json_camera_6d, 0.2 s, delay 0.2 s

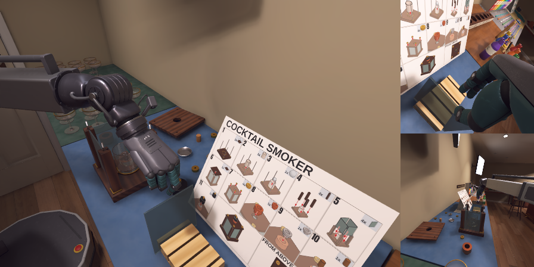R -77 114 525, 3 83 56, 79 33 -52, 21, tips 15 29 122, 24 65 123, 6 66 123, -9 31 79, -18 32 70. Base. Camera 1457, -2 -83 -56
{"arm": {"position": [-0.077, 0.114, 0.525], "rotation": [0.617, -0.456, 0.641, 0.786, 0.331, -0.521], "gripper": 0.021, "thumb": [0.015, 0.029, 0.122], "index": [0.024, 0.065, 0.123], "middle": [0.006, 0.066, 0.123], "ring": [-0.009, 0.031, 0.079], "little": [-0.018, 0.032, 0.070]}, "base": [0.000, 0.000, 0.000]}

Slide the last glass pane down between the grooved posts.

{"arm": {"position": [-0.075, 0.121, 0.526], "rotation": [0.617, -0.455, 0.642, 0.787, 0.328, -0.523], "gripper": 0.021, "thumb": [0.015, 0.029, 0.122], "index": [0.024, 0.066, 0.123], "middle": [0.006, 0.066, 0.123], "ring": [-0.009, 0.031, 0.078], "little": [-0.018, 0.032, 0.070]}, "base": [0.000, 0.000, 0.000]}
